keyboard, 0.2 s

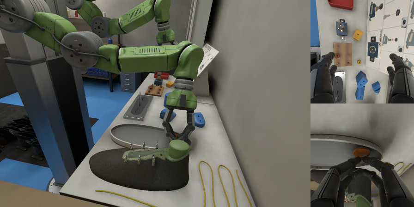R 88 305 351, -7 90 -42, 99 0 -16, 2, tips 18 -9 146, 18 9 146, -18 8 146, -18 -9 145. L 86 155 809, 28 95 13, 95 -25 -17, 126, tips 18 74 147, 18 -74 147, -18 -74 147, -18 74 147. Base. Camera 349, 3 47 88, 100 -7 0

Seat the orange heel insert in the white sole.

R> w1 z14 thumb 0 -2 0 index 0 2 0 middle 0 2 0 ring 0 -1 1
